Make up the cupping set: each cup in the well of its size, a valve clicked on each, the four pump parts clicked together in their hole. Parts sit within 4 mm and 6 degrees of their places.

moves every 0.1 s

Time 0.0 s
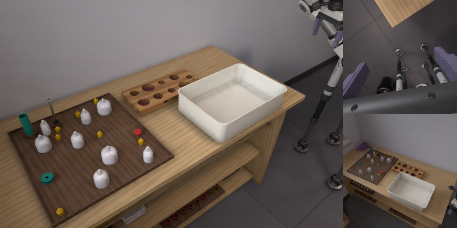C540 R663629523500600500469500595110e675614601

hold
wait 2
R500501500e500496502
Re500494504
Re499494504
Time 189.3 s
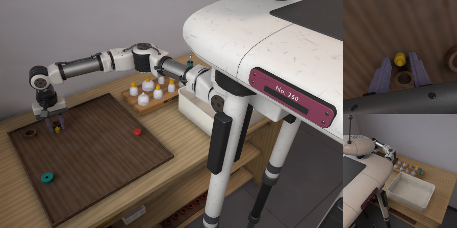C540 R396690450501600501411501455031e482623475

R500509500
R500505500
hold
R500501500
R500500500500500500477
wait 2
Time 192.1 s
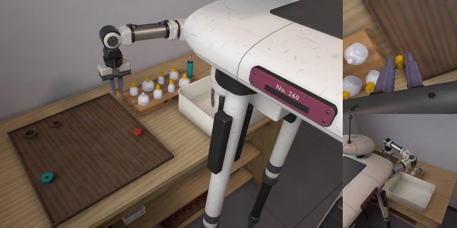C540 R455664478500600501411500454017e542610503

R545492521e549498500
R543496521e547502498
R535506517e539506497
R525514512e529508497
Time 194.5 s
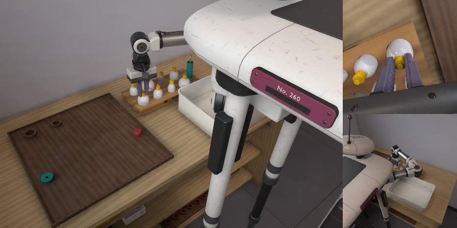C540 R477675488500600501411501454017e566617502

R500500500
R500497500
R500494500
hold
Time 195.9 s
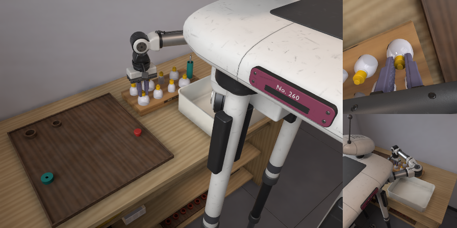C540 R477675488501600501411501454017e566616502

hold
hold
hold
R500498500
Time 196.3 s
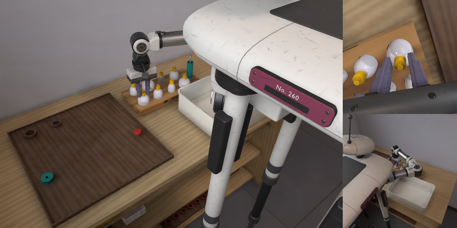C540 R477675488501600501411501454027e566616502

R500490500
R499480498
R494470491500501500500
R487467481
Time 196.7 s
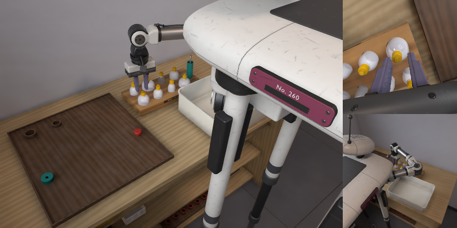C540 R475665485500600501411501455027e564613502

R477477470500501500500e470482502
R470490460500502500523e459486502
R468499456500502500500e453494501
R468505456e452498499
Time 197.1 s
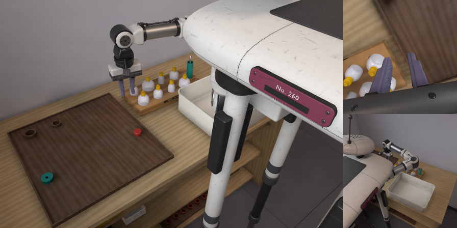C540 R462661468500600501410501457029e548607503

R467508456500502500500e449500496
R467509456e449500493
R467509456499501500500e450500490
R467509457499502501500e450501486
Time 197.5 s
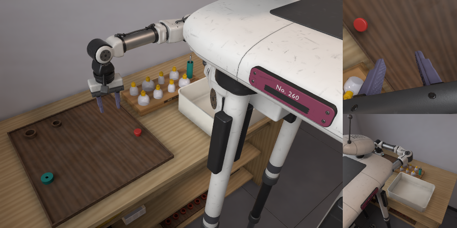C540 R448665449501600501409501459050e525607500

R468510456500502501500e451501483
R468509456
R468509457500501500500
R467509457500502500500e453505473
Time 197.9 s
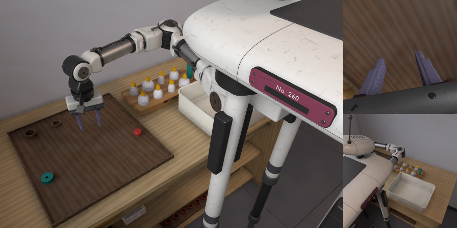C540 R434669430501600501408501461050e503609491

R467509456500502501500e456502470
R468509456500502501500e459503468
R468509456e461507466
R467510457499501500500e463509464
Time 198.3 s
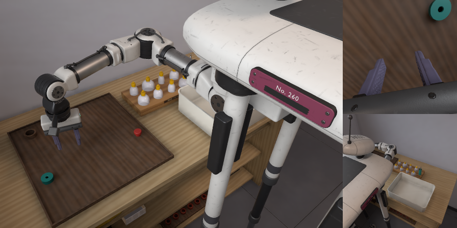C540 R419674411501600501407501463050e484610476

R467512457499502501500e466509462
R469514459500502501500e469509460
R475519466e475511464
R481522475500501501500
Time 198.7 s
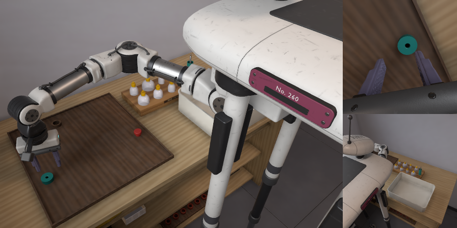C540 R407681394501600502406501466050e471615459

R489520486
R495514495
R499508500
R500503500
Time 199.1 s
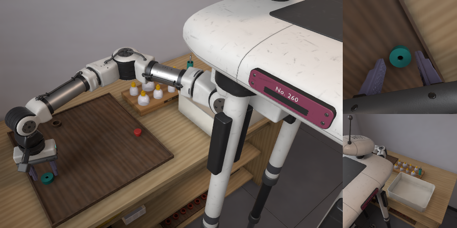C540 R405686392500600501406500466050e468619455

hold
hold
R500504500
R499508501
R499511501
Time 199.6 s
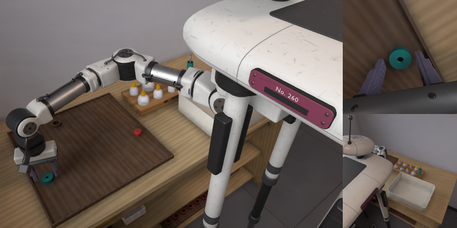C540 R405688392500600501406500466050e468620455

R500511500
R500509499
R500505500
R500502500
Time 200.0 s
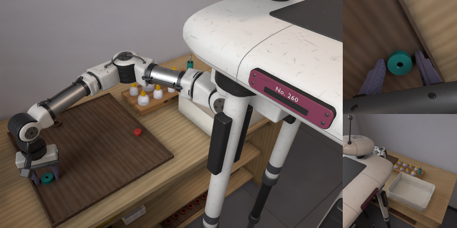C540 R405692392500600501406500466050e468622455

hold
R500501500500500500476
hold
hold
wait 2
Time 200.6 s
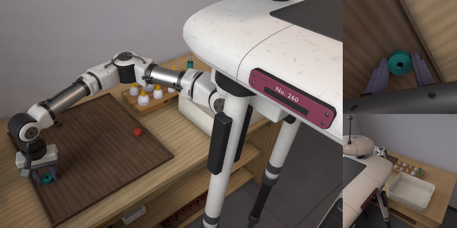C540 R405692392500600501406501466037e468622455

hold
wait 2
R501491502e502492503
R504480505e504486507
R512471514e510483517
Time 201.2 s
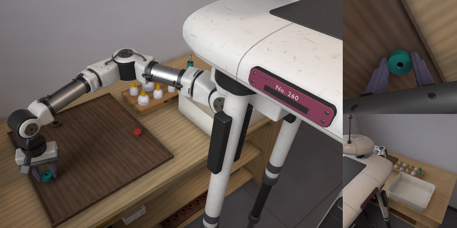C540 R406687393499600501406500466037e469619456

R522470525e518482528
R528472533e525485536
R532478537e530487538
R533484540e534488538
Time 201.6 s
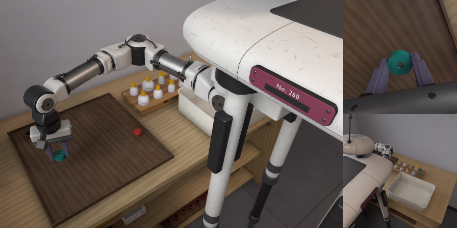C540 R417676406499600501406499466037e479612471

R534488541e537492537
R535488541e540492535
R535489541e542493532
R535490542e545494530
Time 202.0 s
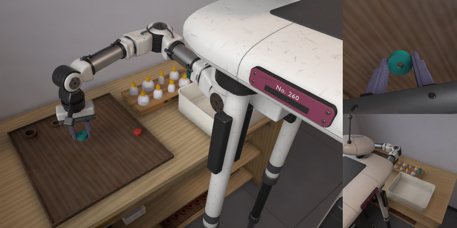C540 R432670423499600501406500466037e497608486

R535490542e547494527
R535490542e547496523
R535490541e550498521
R535491541e552498518
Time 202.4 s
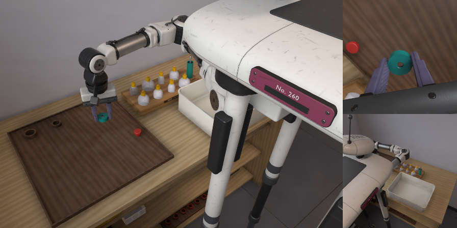C540 R447666442499600501406500466037e518607497

R534490541500500499500e551499514
R534490541e551498510
R534490541e553498507
R535490541e554500504
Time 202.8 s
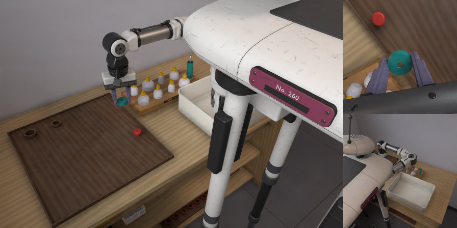C540 R462661460500600501406500466037e541606502

R535490541e551501500
R534490541e549501497
R534490541e548503495
R534490541e544501492
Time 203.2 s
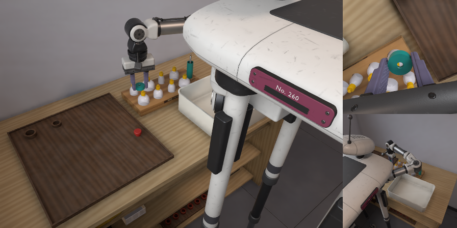C540 R477657477500600500406500466037e564607501

R534490541e542501490
R534490541e539502489
R534489541e535501488
R534489541e532499487
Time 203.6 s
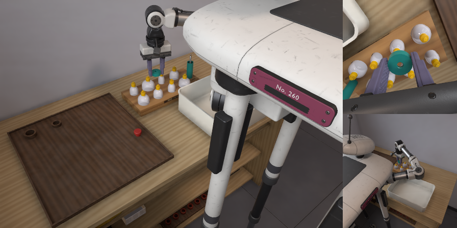C540 R492652495500600500406500466037e581608497

R534490541e530487484
R534490541e528483483
R534489540e523492486
R534490541e519500489
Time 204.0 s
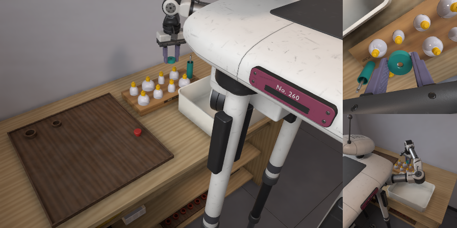C540 R507648513500600500406500466037e593604490

R534490541e515501491
R534492541e512491490
R533496540e509485490
R528505533e508494493
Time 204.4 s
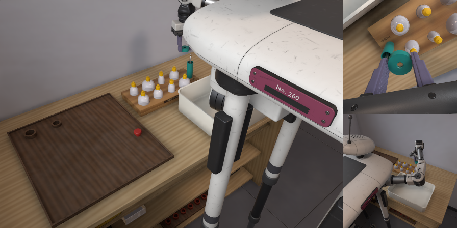C540 R522645531501600500406501466037e598601486

R521513525e506505497
R511516514
R503514505
R500508500
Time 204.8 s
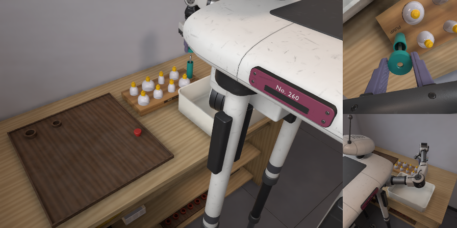C540 R528651538501600500406501466037e600604485

hold
hold
hold
R500504500
R500508499
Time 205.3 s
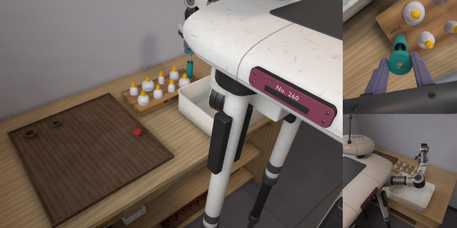C540 R528652538501600500406501466037e600604485

R500510499
R500511500
R500515500
R500518500e502507500
